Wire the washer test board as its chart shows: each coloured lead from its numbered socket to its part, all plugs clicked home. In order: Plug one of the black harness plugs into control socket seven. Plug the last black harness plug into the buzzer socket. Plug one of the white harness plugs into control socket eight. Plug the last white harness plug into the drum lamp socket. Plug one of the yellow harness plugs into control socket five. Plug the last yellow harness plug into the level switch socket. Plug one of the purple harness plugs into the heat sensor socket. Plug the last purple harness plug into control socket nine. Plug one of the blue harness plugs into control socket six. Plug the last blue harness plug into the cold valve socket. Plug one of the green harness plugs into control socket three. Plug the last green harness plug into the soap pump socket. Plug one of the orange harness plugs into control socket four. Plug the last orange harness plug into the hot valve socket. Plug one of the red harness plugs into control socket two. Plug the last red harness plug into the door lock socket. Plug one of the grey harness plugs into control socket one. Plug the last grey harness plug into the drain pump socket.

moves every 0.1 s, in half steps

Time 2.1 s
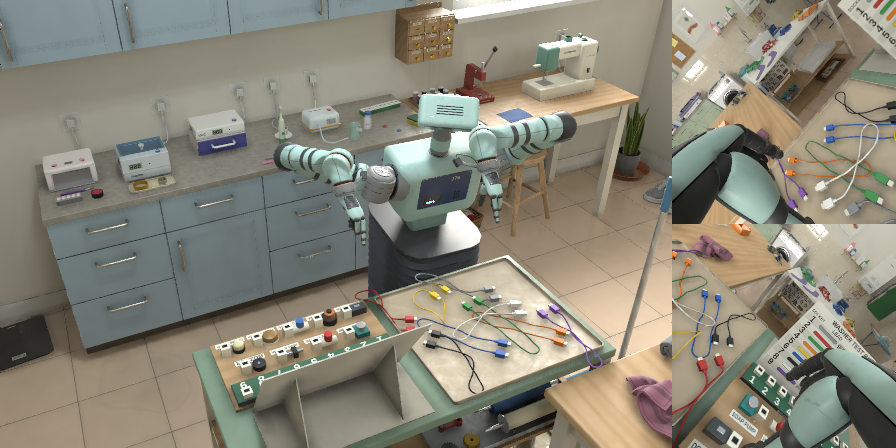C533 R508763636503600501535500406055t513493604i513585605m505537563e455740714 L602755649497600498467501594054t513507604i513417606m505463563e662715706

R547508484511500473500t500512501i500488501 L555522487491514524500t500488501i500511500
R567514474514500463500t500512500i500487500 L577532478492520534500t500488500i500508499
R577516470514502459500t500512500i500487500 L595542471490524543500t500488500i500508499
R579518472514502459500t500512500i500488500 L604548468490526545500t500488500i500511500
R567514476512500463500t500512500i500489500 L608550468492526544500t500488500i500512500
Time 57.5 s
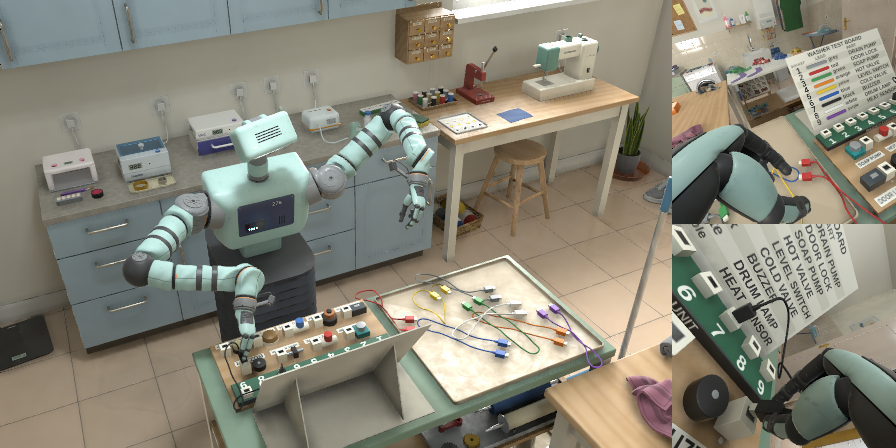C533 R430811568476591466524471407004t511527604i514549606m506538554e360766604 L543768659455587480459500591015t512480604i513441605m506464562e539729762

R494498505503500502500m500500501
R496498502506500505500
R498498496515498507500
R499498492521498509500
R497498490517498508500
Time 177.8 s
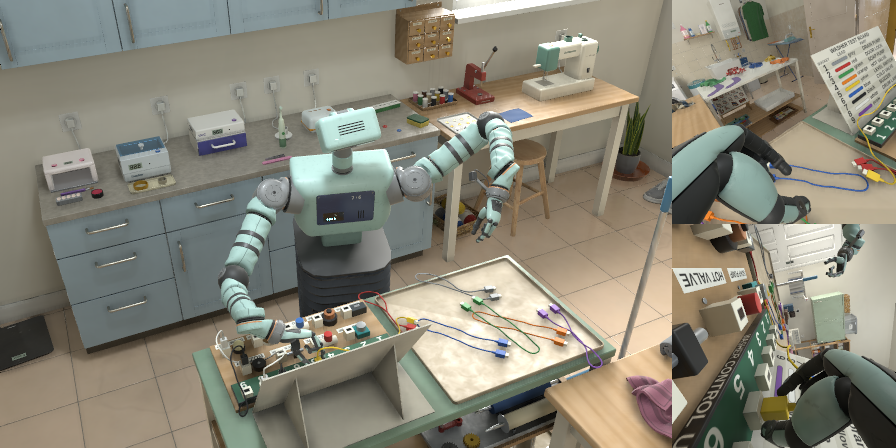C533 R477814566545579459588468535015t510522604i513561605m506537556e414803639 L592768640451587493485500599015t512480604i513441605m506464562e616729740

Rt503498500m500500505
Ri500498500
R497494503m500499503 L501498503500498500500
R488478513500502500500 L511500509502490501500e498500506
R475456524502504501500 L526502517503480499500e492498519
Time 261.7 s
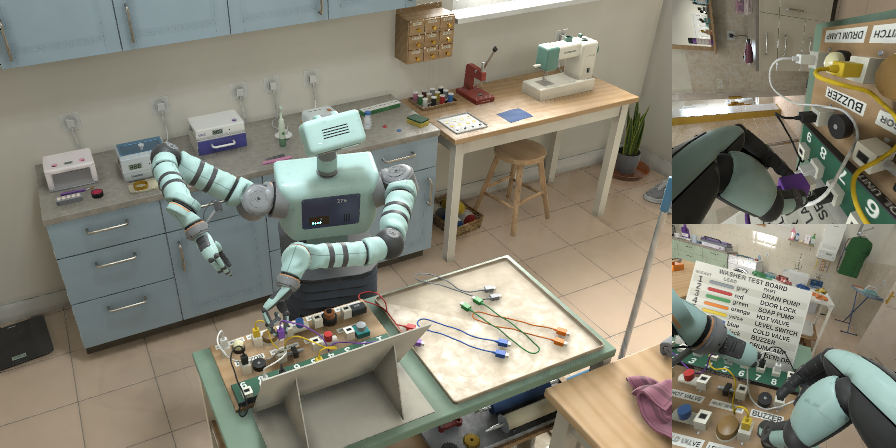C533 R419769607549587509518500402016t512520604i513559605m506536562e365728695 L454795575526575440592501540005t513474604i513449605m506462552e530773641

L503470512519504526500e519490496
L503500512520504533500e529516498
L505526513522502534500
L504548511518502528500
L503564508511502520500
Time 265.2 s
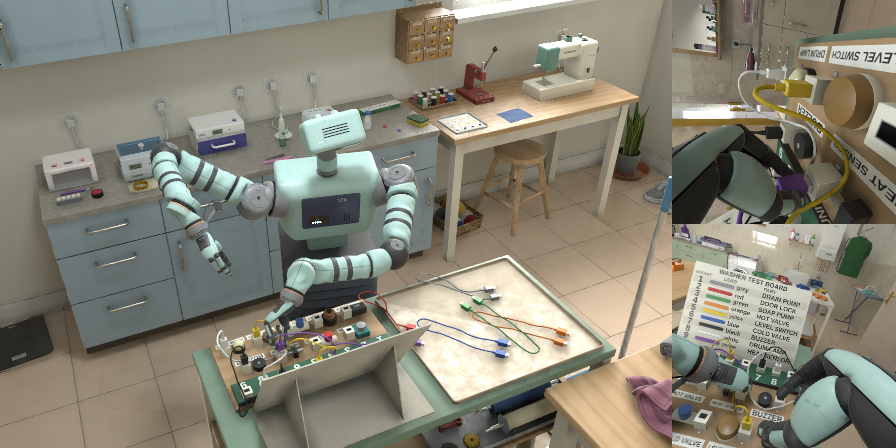C533 R419769608549587509518500402016t512520604i513559605m506536562e365728695 L453813580518580442593506537006t511474605i513449606m506462552e534785643

hold
L504502502501500503500t503483494i503517493m500500501
L504504502498500510500t505473488i506527487
L506506501495498515500t506466483i507533481
L506506501497498512500
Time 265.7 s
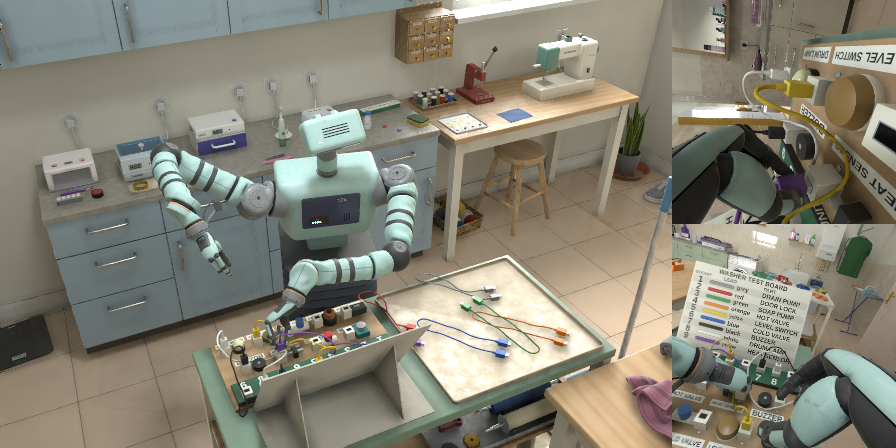C533 R419769608549587509518500402016t512520604i513559605m506536562e365728695 L453813580513580441592513538004t510472604i513449606m506462553e536787643

L506508501
L504510500
L504510502500500500500
L504512502
L503512499
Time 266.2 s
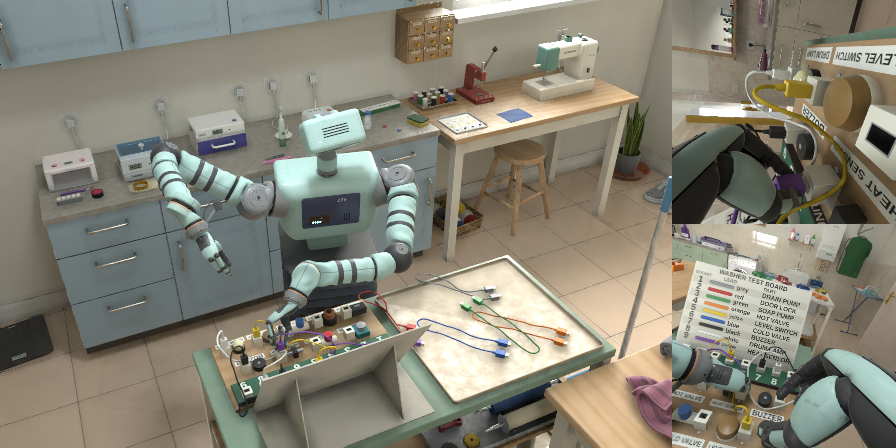C533 R419769608549587509518500402016t512520604i513559605m506536562e365728694 L453814580511579440591515538004t510471604i513448606m506462553e537789643

L503514497
L503514497
L506514496
L508516497
L507516499
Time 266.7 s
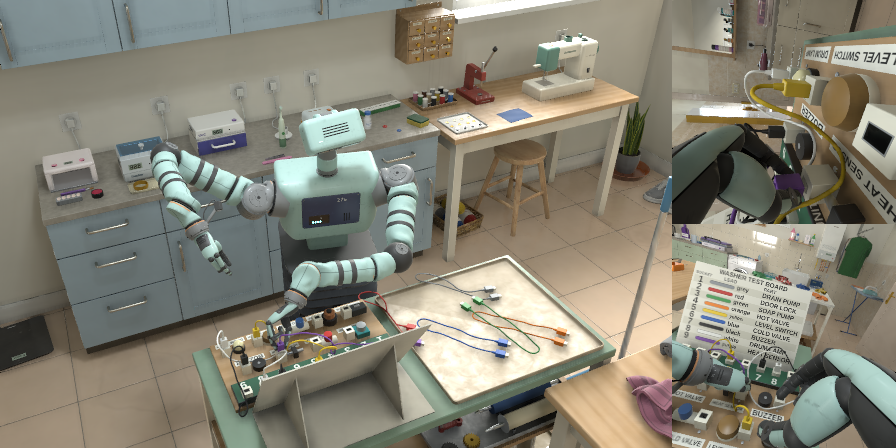C533 R419769608549587509518500402016t512520604i513559605m506536562e365728694 L453815580511579440591516538003t509471603i513447606m506462553e537789644

L507516499
L507518499
L504518500
Li508536480m500500499
L505514498
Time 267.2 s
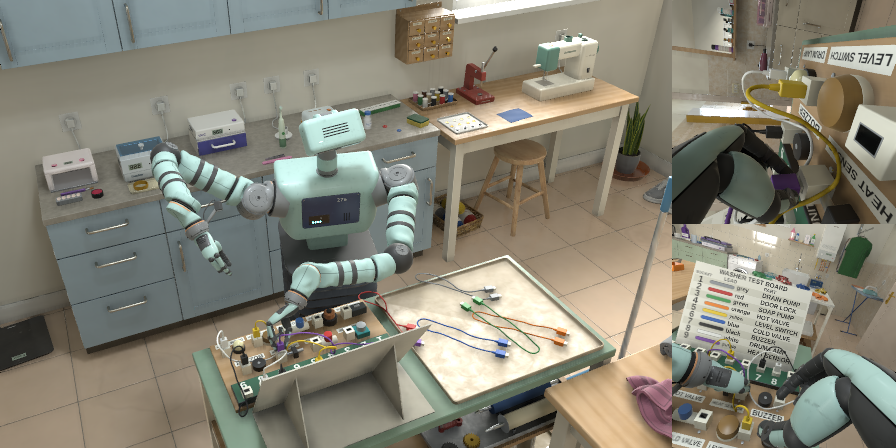C533 R419769608549587509518500402016t512520604i513559605m506536562e365728694 L453816580511579440591516538002t507469603i513446606m506462552e537790644

hold
hold
L503504499t509473487i507533483m500500501
L502498501t507487495i503519492m500500502
L501498503t506505501i501501499m500501506
L502498501503500499500t505511501i500495499m500501508
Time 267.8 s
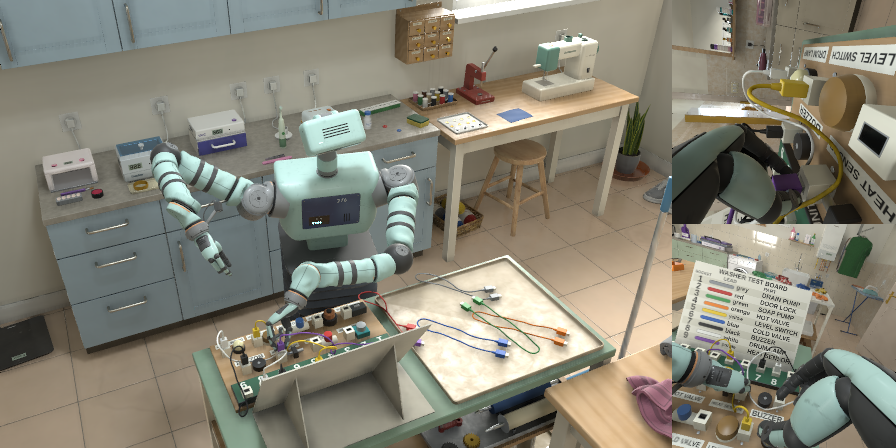C533 R419769607549587509518500402016t512520604i513559605m506536562e365728694 L453815580512579440591515538006t510473603i513445605m506463556e537789644

L501490498512500497500t505511502i500494500
L500482496523498493500t503509501i500494500m499500504
L498478495526498490500t501503500i500498500
L498478495524498491500
L499486497515500496500t499499500i500501500m500500501
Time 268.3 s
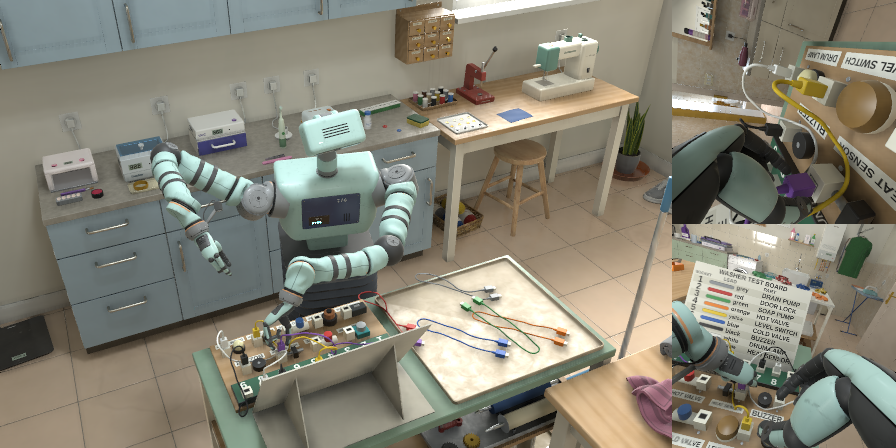C533 R419769607549587509518500402016t512520604i513559605m506536562e365728695 L453812579519589457591501541017t514481604i513440605m505464562e530781643

L501492503
hold
Lt500498500i500503500
Lt500495500i500505500
Li500505500
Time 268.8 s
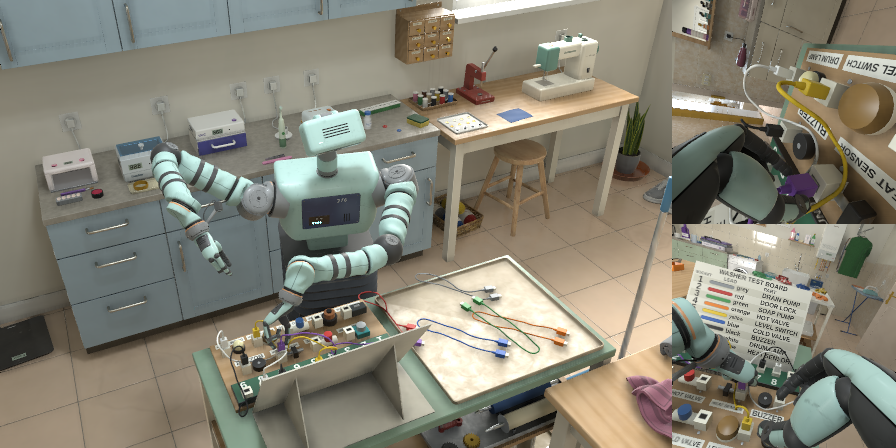C533 R419769607549587509518500402016t512520604i513559605m506536562e365728695 L453812579518589458591500540012t513478604i513444605m505464562e529780643

Lt500496500i500505500
Lt500496500i500505500
Lt499501500i500505500
Lt500502500i501505500
Lt500495499i501505499
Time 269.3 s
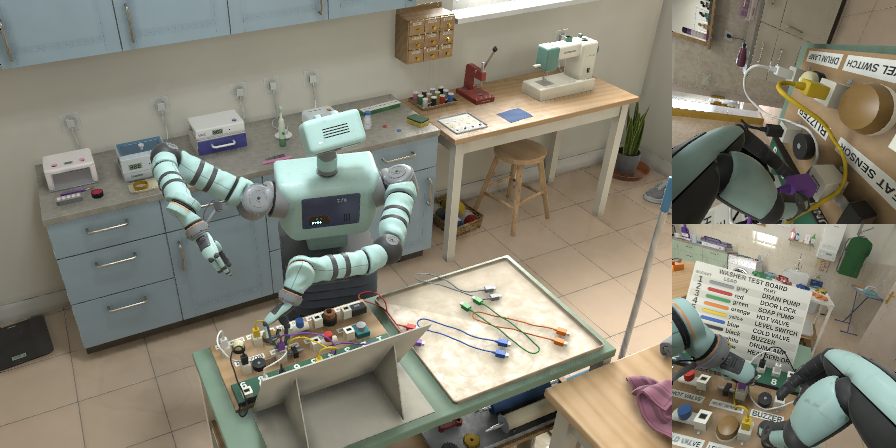C533 R419769607549587509518500402016t512520604i513559605m506537562e365728695 L453812579518589458591500541009t513478605i513449606m505464562e529780643

Lt501487497i502510496m500500498
Lt501481495i502515494m500500497
Lt501481494i502516493
Lm500500497
Li503516494
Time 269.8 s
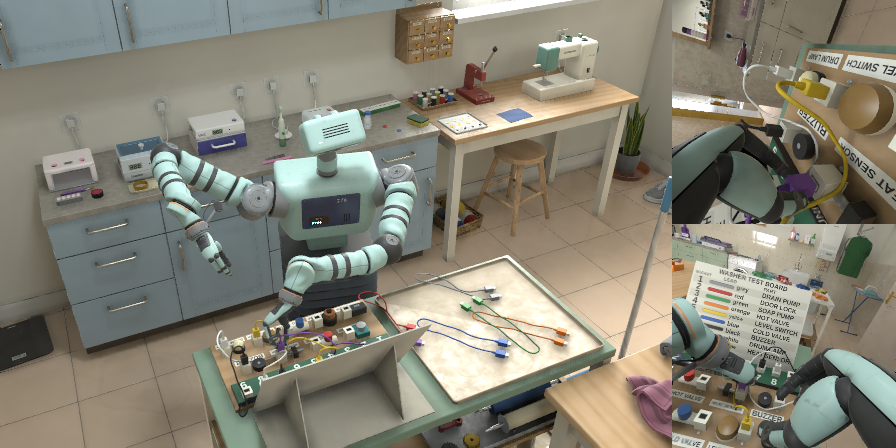C533 R419769607549587509518500402016t512520604i513559605m506536562e365728695 L453812579518589458591500541006t512475605i513450605m505463559e529780643

Lm500500497
hold
L503498503t502479493i503520492m500500497
L505504504492500503500t504469486i506529484
L506510507486500507500t504467484i505532481m500500498
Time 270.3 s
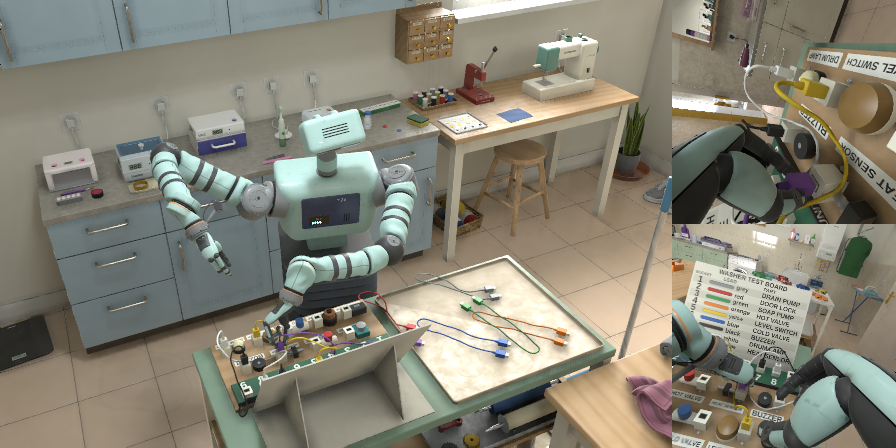C533 R419769607549586509518500402016t512520604i513559605m506536562e365728695 L453812579518588456591502541004t512473604i516449606m505463555e530781643

L508512506490500507500i504533480m500499498e521516498
L510512502t506467484
L505512502
L503514503
hold
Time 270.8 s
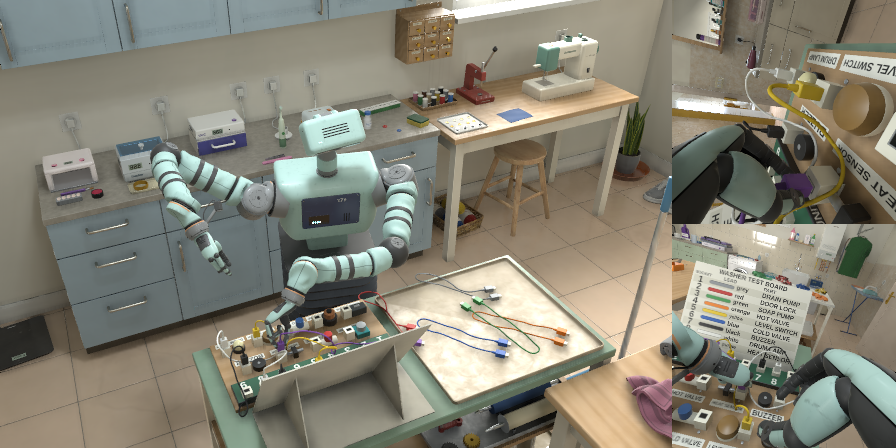C533 R419769608549587509518500402016t512520604i513559605m506536562e365728694 L453813580515586452591507540004t510472604i513449606m505462553e533783642

L501514498
L502514496
L504514495
L507514494
L508512497
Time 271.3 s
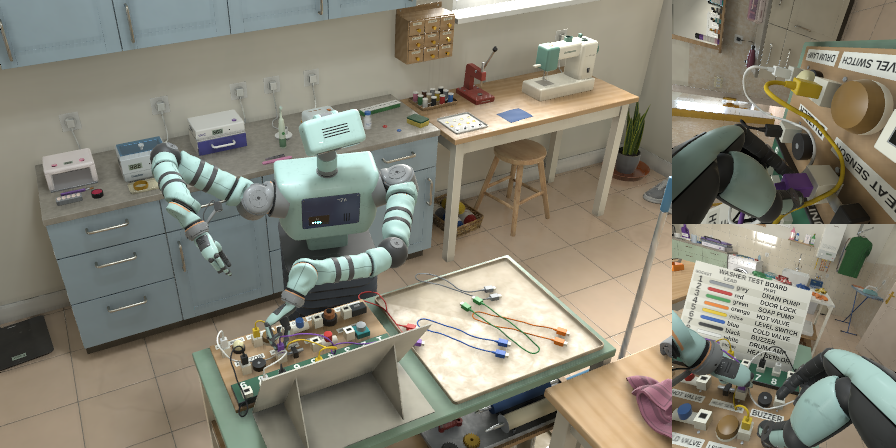C533 R419769607549586509518500402016t512520604i513559605m506537562e365729694 L453814579515587452591507540004t510472604i513449606m505462553e533783642

L510510502
L510510502
L507512503
L505512504
L504512502
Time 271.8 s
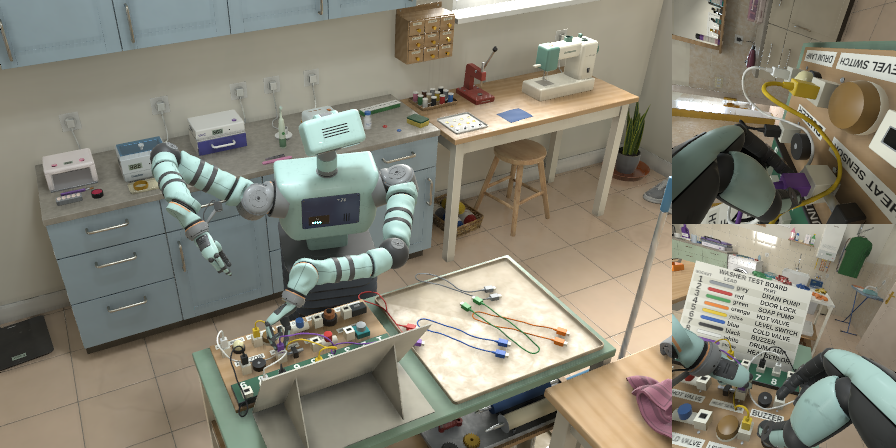C533 R419769608549587509518500402016t512520604i513559605m506536562e365728694 L453814580515586452591507540003t508470603i513447606m505462553e534784642

L502512501
L503512499
L505512498
hold
hold
hold
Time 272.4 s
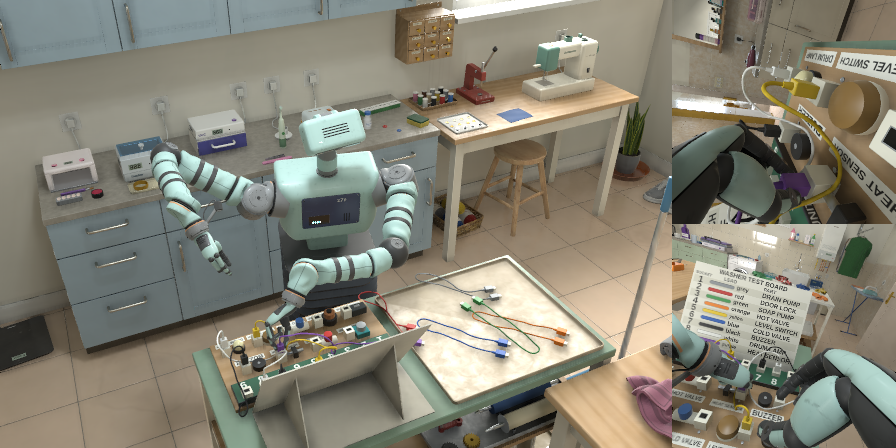C533 R419769608549587509518500402016t512520604i513559605m506536562e365729694 L453814580515586452591507541003t508470603i513447606m505462553e533784643

L502502501t508472486i507534482m500500499
L502494501t507479491i505527488
L501492503t506483494i504522491
L501490503t504486496i503519494
Lt504488497i503516495
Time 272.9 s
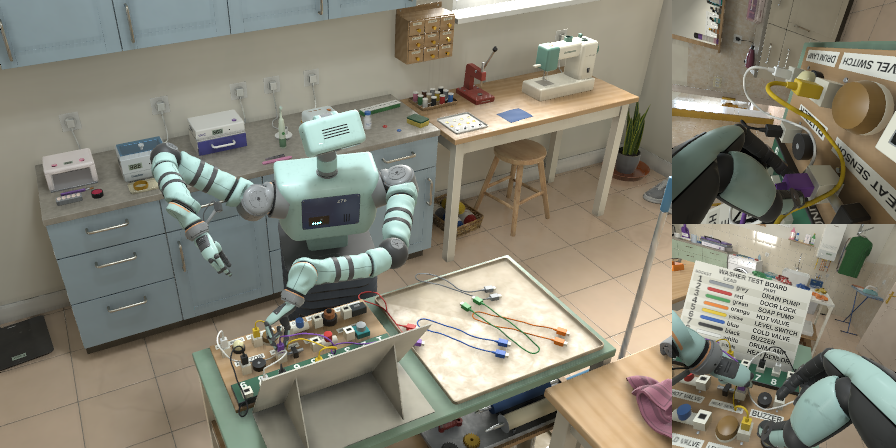C533 R419769607549587509518500402016t512520604i513559605m506536562e365728695 L453813579515587453591506540005t511473604i513448606m505462552e533783642

Lt503489497i502514496
Lt503489497i502513496
Lt502490497i501512496
Lt502491498i502511497
Lt502494499i501507498m500500502
Lt502501500i501499499m500501504
Lt501506500i499494499m500501508
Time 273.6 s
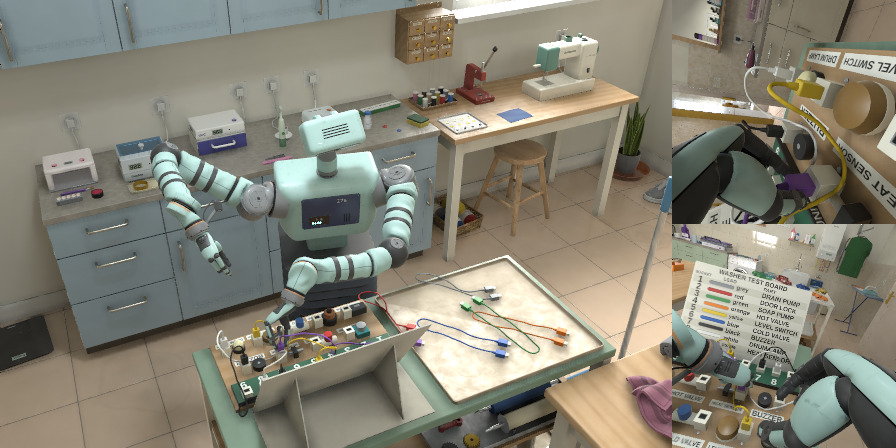C533 R419769607549587509518500402016t512520604i513559605m506537562e365728695 L453813579515587452591506540007t512474605i513447606m505463554e533783642

Lt501507499i499493499m500501505
Li499494499
Lt500502500i500497500m500500502
hold
Lm500500502
Li500501500m500500502
R502498501 L502494505
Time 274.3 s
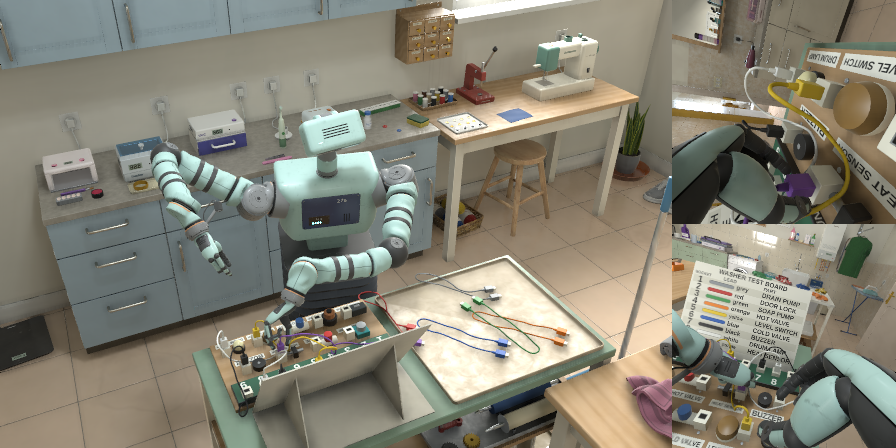C533 R419769607549587509518500402016t512520604i513559605m506537562e365728695 L453813580515587452591506540016t512480605i513440605m505464561e533783642

R509504484500504500500e492516473 L502474516m500499501
R516512463500508500500e485530450 L505452528502496501500
R523520443501510498500e481550424 L522432538507490503500
R530526428501512498500e477584400 L541420545513482506500
R533528421498514499500e479626384 L567424545518474508500
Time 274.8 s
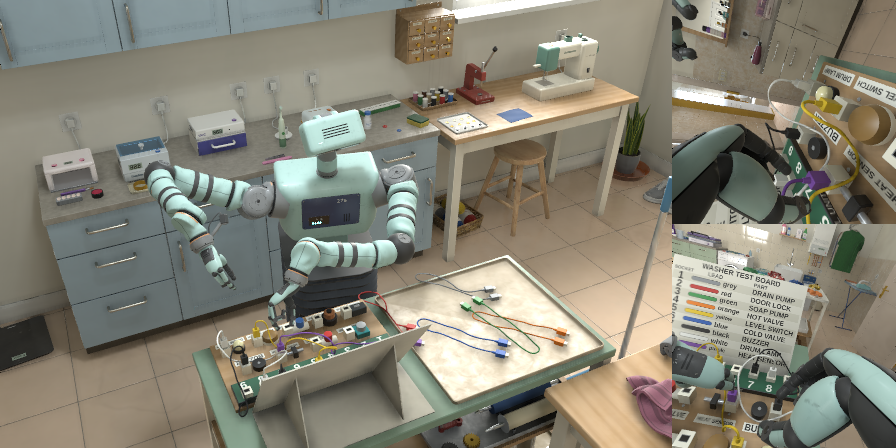C533 R424773595550586507512501401016t512520604i513559605m506536562e361740679 L458799588516589458588507547016t512480605i513441605m505463562e539777641

R529528414496516498500 L590432544523468512500
R535528411498516499500 L604446542524466515500
R538530414498514499500 L611456540524466515500
R537528420498514499500 L614462544521466516500
R532524427498512499500 L614468544519468517500
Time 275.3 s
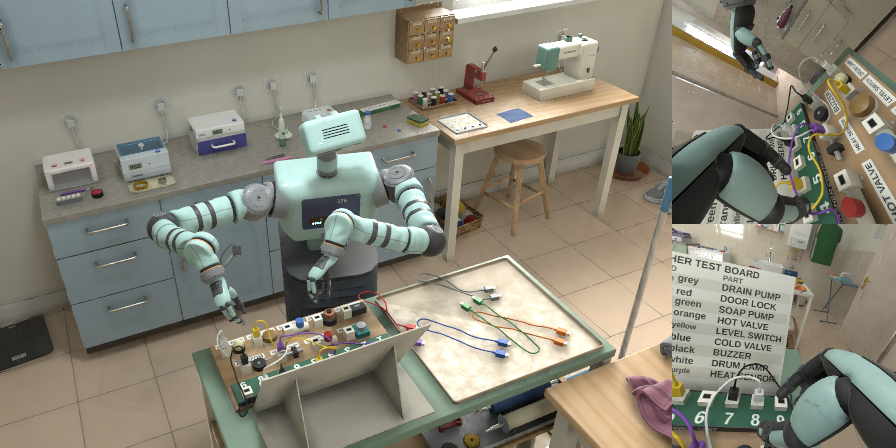C533 R432781573552585501500501400016t512520604i513559605m506536562e367766652 L482787598513597479571506570016t512480605i513441605m505463562e563771642

R523520442497510501500 L614472544519468517500
R516514459497508501500 L614476544519468517500
R511506481497506501500 L616478545518470519500
R504500495 L618478546515470520500
L617480547515470520500
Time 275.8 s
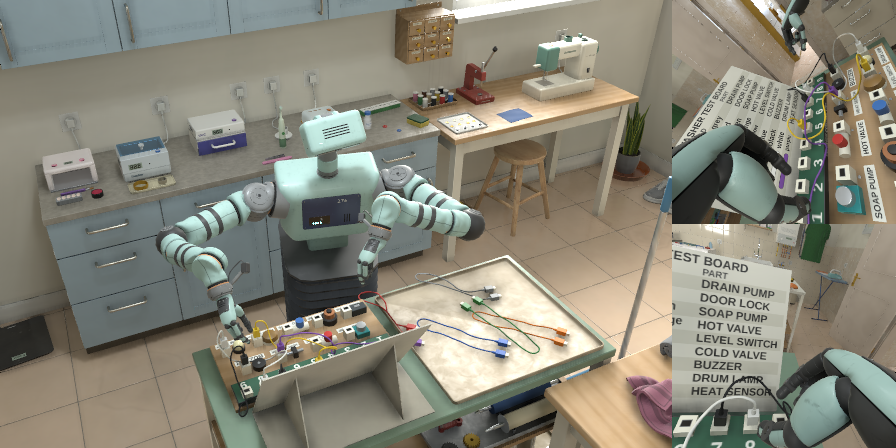C533 R436786560552585496492500400016t512520604i513559605m506536562e373770644 L515781611496600496544505590016t512480605i513441605m505463562e592767657

L615480547513472521500
L616482545511472520500e584500603
L618482544511470520500e576500615
L618480546510470522500e564488627
R501496503 L615480547507472523500e552480639
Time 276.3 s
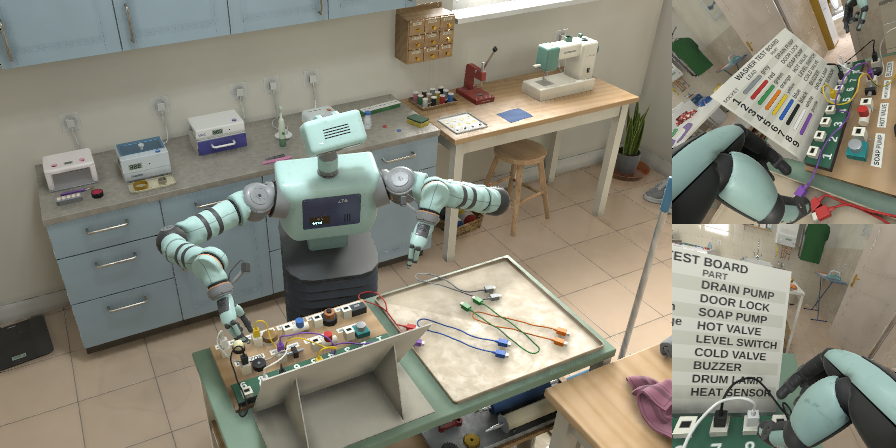C533 R436786560552585496492500400016t512520604i513559605m506536562e373770644 L543777622478598501520503598016t512480605i513441605m505463562e615765688

L606482543506474522500e536476636
L596482540504474519500e516468621
L589480537503476517500e509498594
L589478537503476519500e509548563
L587480536501478518500
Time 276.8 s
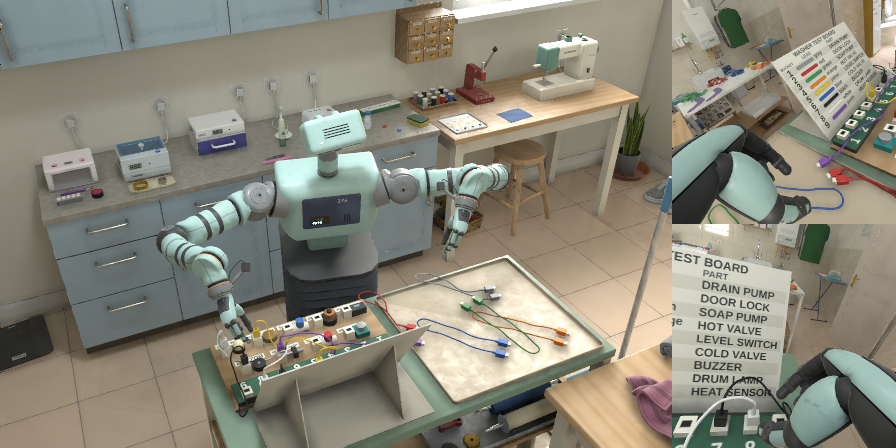C533 R436786561552585496492500400016t512520604i513559605m506536562e373770644 L572771634457590496493501600016t512480605i513441605m505463562e620766718

L574482531500480515500
L549488522500486509500
L521492512501494503500
hold
hold
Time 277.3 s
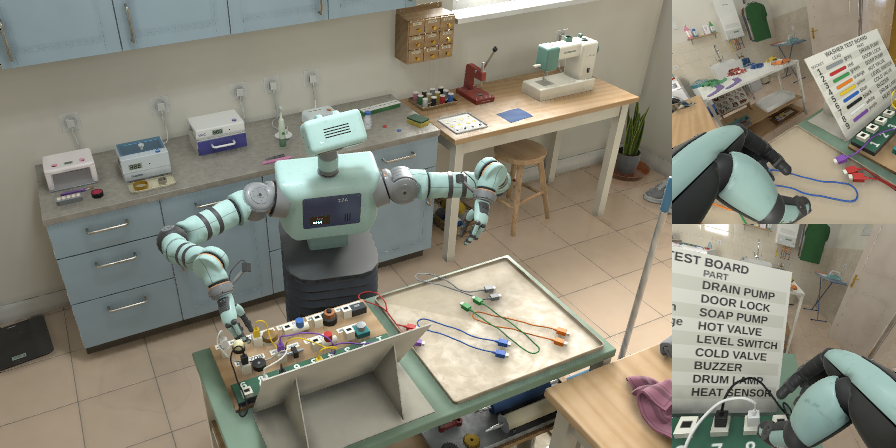C533 R437786560552585496492500400016t512520604i513559605m506536562e373770644 L583768638451586491482500598016t512480605i513441605m505463562e620774723

hold
hold
L498498504
R498496504 L497498503
R498496504
hold
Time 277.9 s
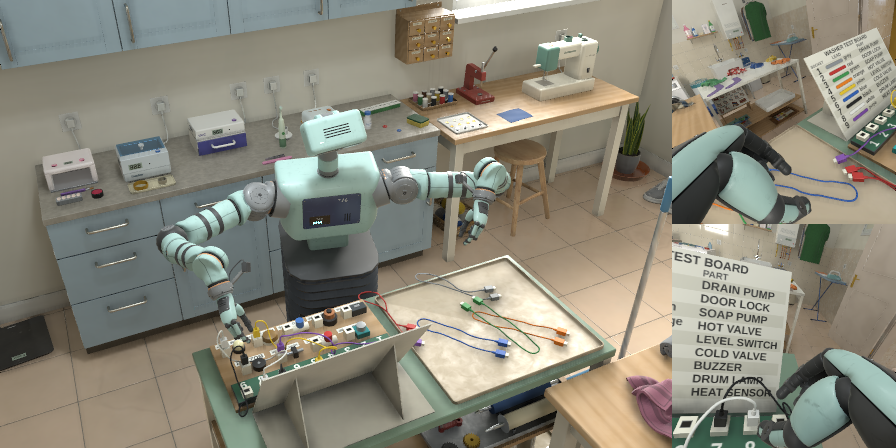C533 R437786561552585496492500400016t512520604i513559605m506536562e373770644 L583769638451587491482500598016t512480605i513441605m505463562e620773723

R499496502
hold
hold
B499504500
B498512500
B497521499
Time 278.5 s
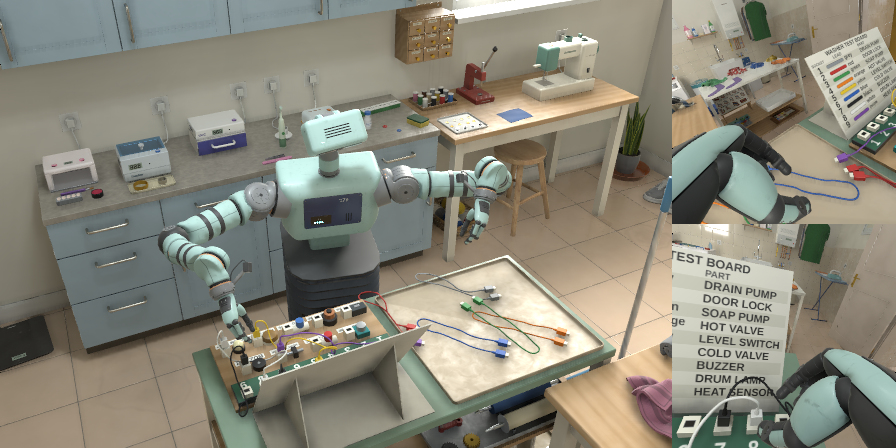C533 R439786561552585496492500400016t512520604i513559605m506536562e375770645 L585768639451587491482500598016t512480605i513441605m505463562e623773724

B495530499
B493538499
B492545499
B492552499
B491558498
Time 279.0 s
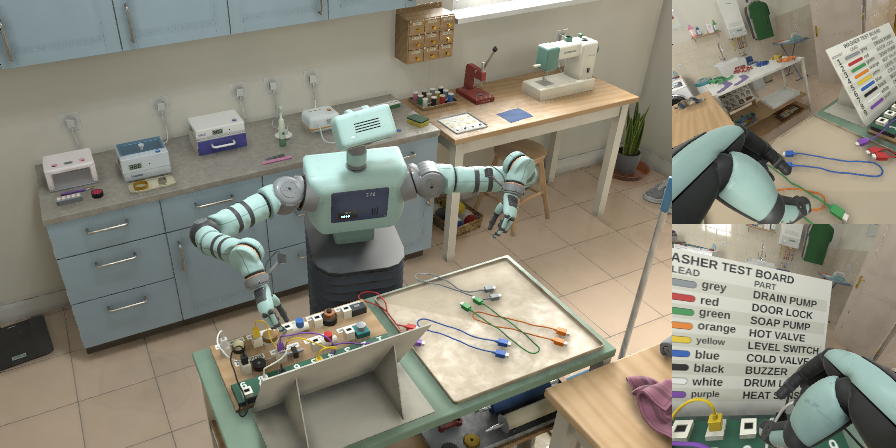C533 R459786569552585496492500400016t512520604i513559605m506536562e396770653 L605768646451587491483500599016t512480605i513441605m505463562e644773731

B490562498
B489565498
B488566498
B488567499
B489567499
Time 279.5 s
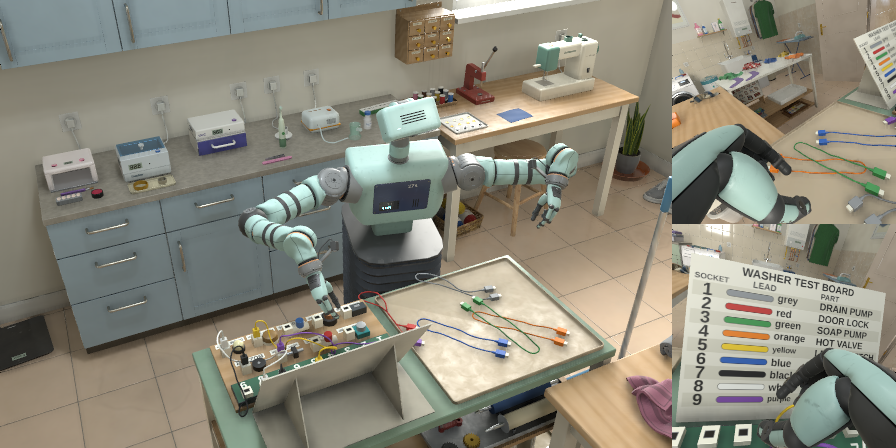C533 R496785583552585495491500400016t512520604i513559605m506536562e430770666 L643769659451587492484500599016t512480605i513441605m505463562e678773742

L499498502 B490564498
B490561498
B490556499
B491550499
B493544499
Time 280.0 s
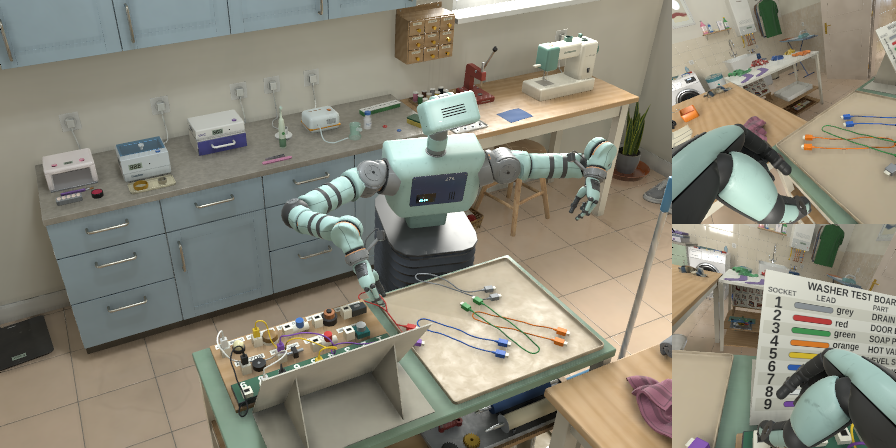C533 R525785593552585495490500400016t512520604i513559605m506536562e460770677 L672769668450586492484500599016t512480605i513441605m505463562e709773751

B494537499
B495528499
B497519499
B499510500
hold
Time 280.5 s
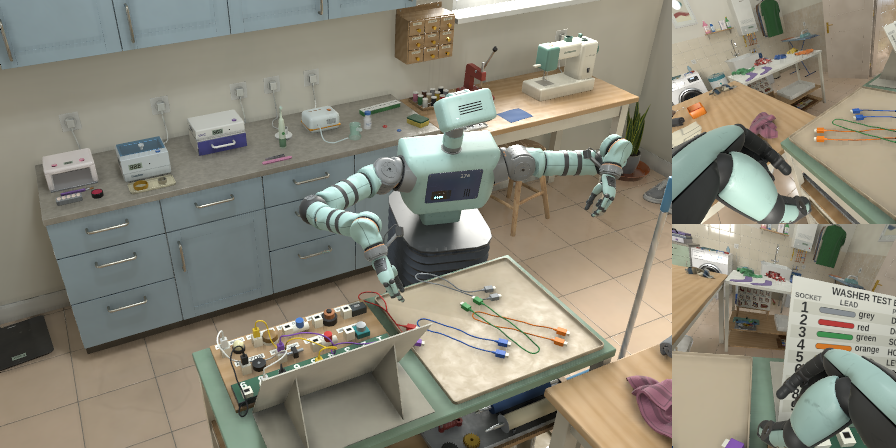C533 R536785597552585495490500400016t512520604i513559605m506536562e473770681 L683769672450586492484500599016t512480605i513441605m505463562e722773755

hold
hold
hold
hold
R498520504499500493500
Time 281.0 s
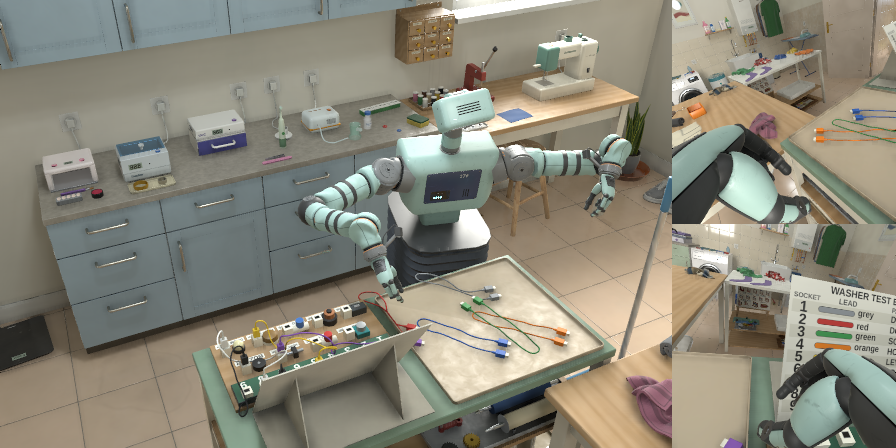C533 R535786597552585495490500400016t512520604i513559605m506536562e473770681 L683769671451587492484500599016t512480605i513441605m505463562e722773755

R493548506496502483500
R491572507496502479500
R491588507495502476500
R500592504496502479500
R510586502496502483500
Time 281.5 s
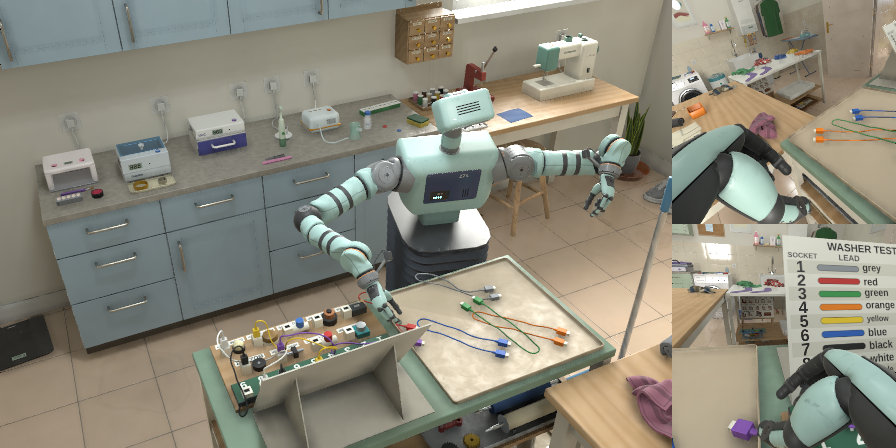C533 R535808598568573491488498401016t512520604i513559605m506536562e469782688 L682769671451587492484500599016t512480605i513441605m505463562e722773755

R517568501
R519548501499500497500
R512524503
hold
hold
hold
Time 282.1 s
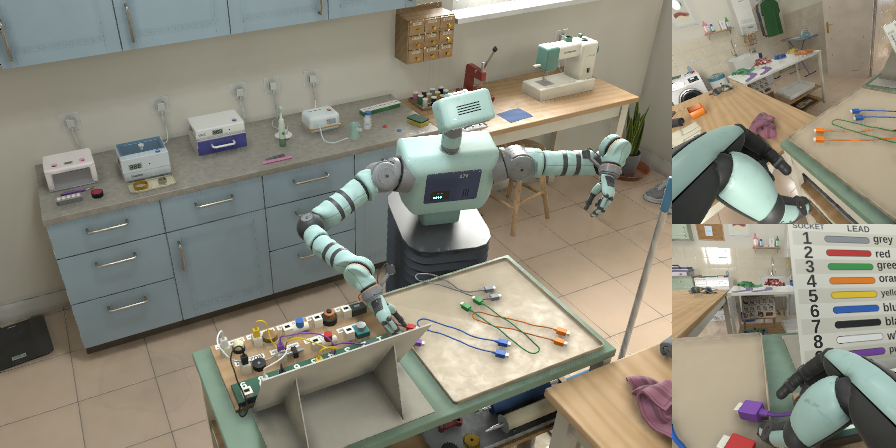C533 R538817597569571490488498401016t512520604i513559605m506536562e471790688 L683769671451587492484500599016t512480605i513441605m505463562e722773755

R507506494501500498500
R514516487502498496500
R518520484502498496500
R517522485502498496500
R518520493
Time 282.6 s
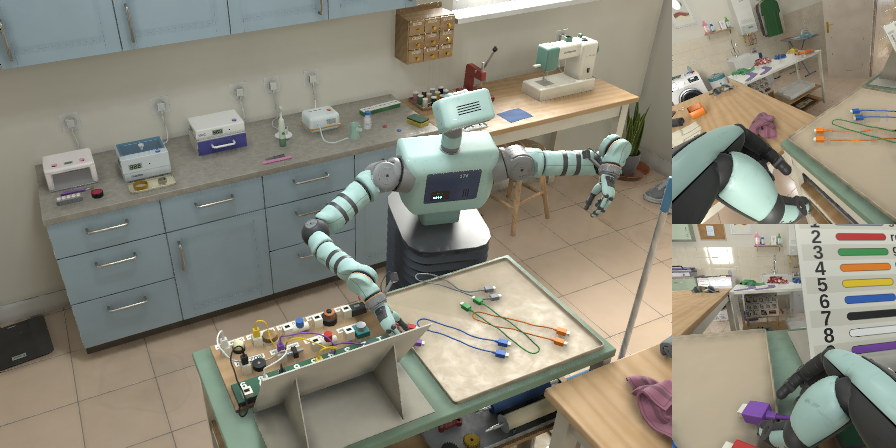C533 R542822594572569493490500401016t512520604i513559605m506536562e475794685 L683769671451587492484500599016t512480605i513441605m505463562e722773755

R520516498
R515512500
R510512502i499501500
R504508500
hold
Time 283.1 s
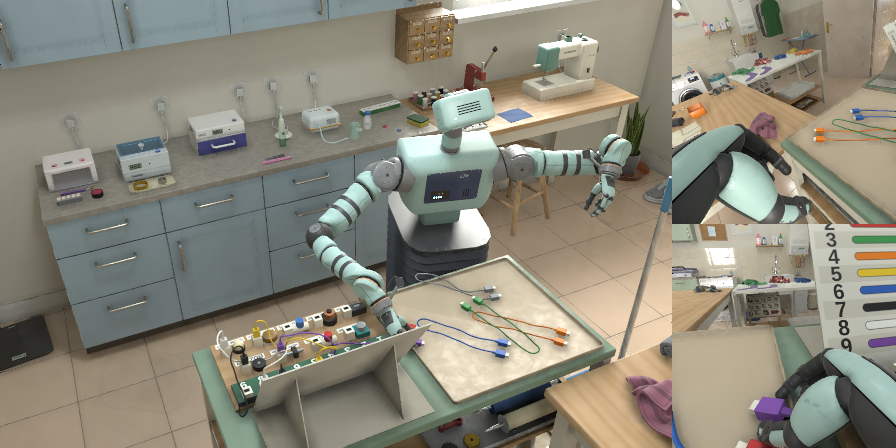C533 R546825593572569492490499401014t513520604i513557605m506537562e478797684 L683769671451587492484500599016t512480605i513441605m505463562e722773755

Ri498503500
Rt500502501i499500501
Rt500504501i499498501
Rt500504500i499497500
Rt500506500i500494500
Rt500506500i500495500
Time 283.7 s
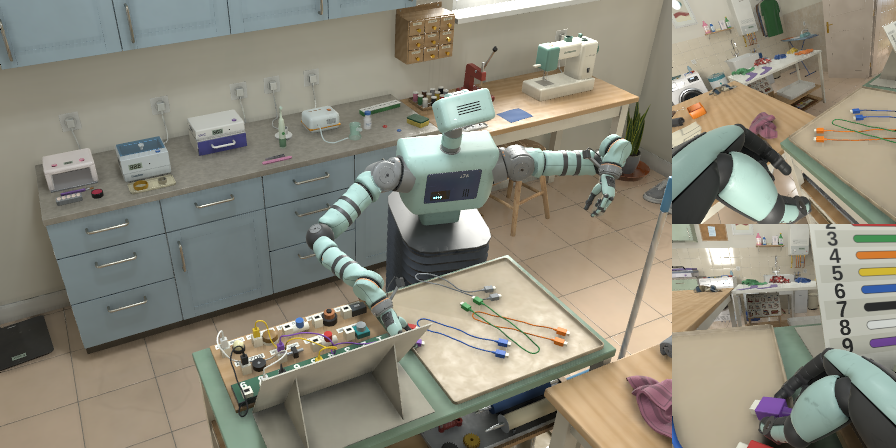C533 R546825593572569492490499401008t513524605i513553605m506537562e478797684 L683769671451587492484500599016t512480605i513441605m505463562e722773755

Rt500501500i500497500
Rt500507498i500494498
Rt501512496i502488496m500500498
R497498503t501516495i502486495m500500497
R497494503
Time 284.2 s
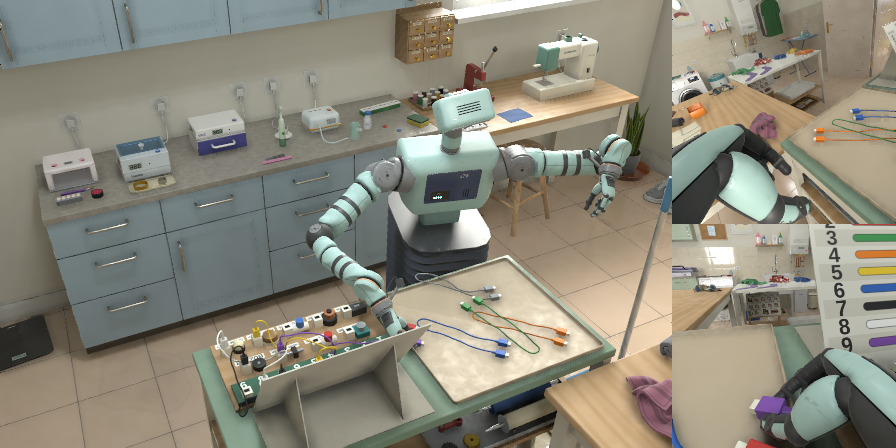C533 R546825593572569492490500401005t513526605i513551605m506537560e478797684 L683769671451587492484500599016t512480605i513441605m505463562e722773755

R497488503m500500497
R498476504t501512496i502488496
R499468502t501509498i502492498m500500497
R499466502t501507498i501493498
R499468502m500500498
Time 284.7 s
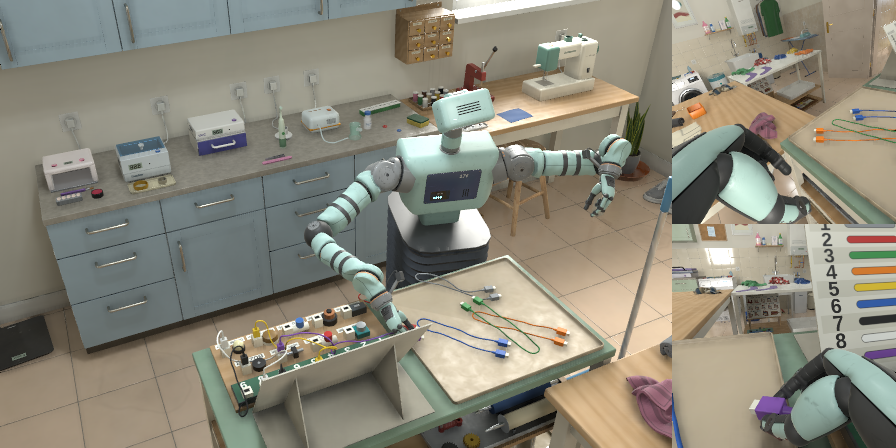C533 R545819593572569492490500401006t513526605i513552606m506537556e477794683 L683769671451587492484500599016t512480605i513441605m505463562e722773755

R499478502
hold
hold
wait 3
R501498503
hold
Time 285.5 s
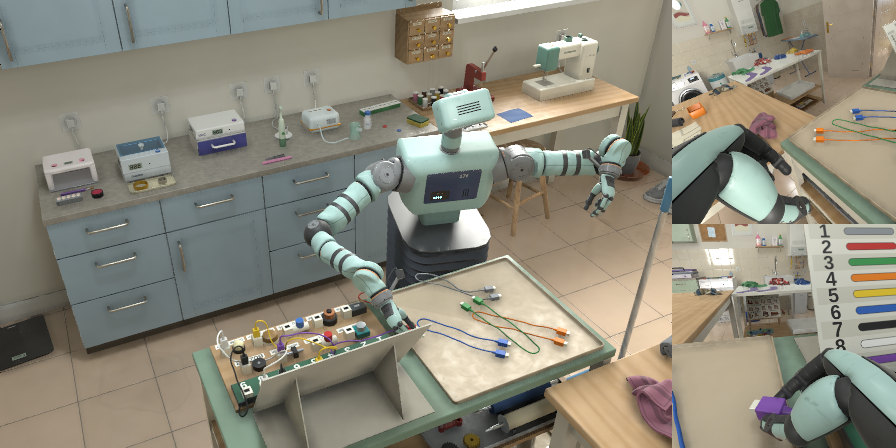C533 R546818593572569492490500401006t513525605i513552606m506537556e477793683 L683769671451587492484500599016t512480605i513441605m505463562e722773755

hold
hold
R499472502t500511497i502490497
R497444501i502489497m500501498
R497418501498496504500
R495400502500492506500t501511497
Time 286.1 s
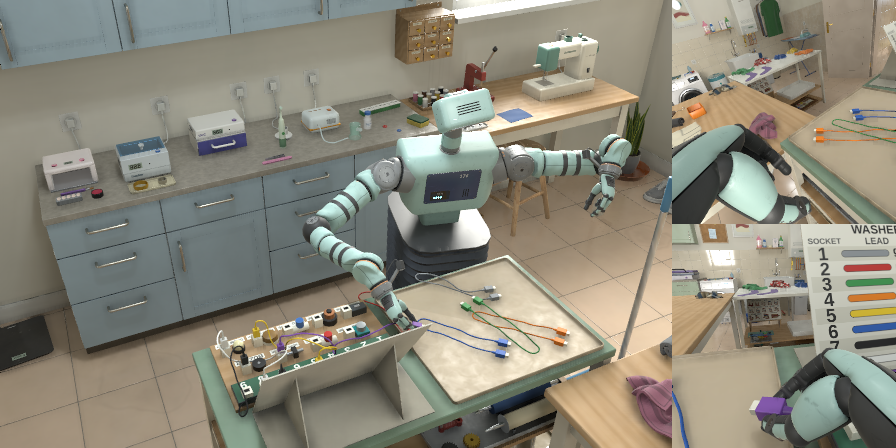C533 R545810593572570493490500400006t512526604i513551606m506537554e476788682 L683769671451587492484500599016t512480605i513441605m505463562e722773755

R491388501499490508500m500500499
R485384500499486513500t502513496i502487495
R480382500497480518500t502511497i502489496
R478384500495474522500i501489496
R472394499492470525500
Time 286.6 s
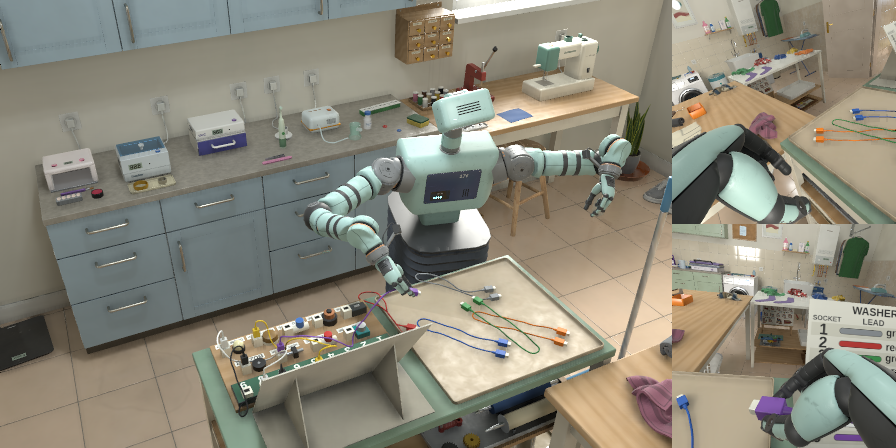C533 R542780593563578501505497400006t512526604i514551606m506538553e479771676 L683769671451587492484500599016t512480605i513441605m505463562e722773755

R468408499489466526500t501513497i501488496
R465430501488464528500t501515496i502486496
R463450500486464529500t502517495i503484495
R461464499483464525500t502518494i503482493
R461476501481464525500t503520493i504480491
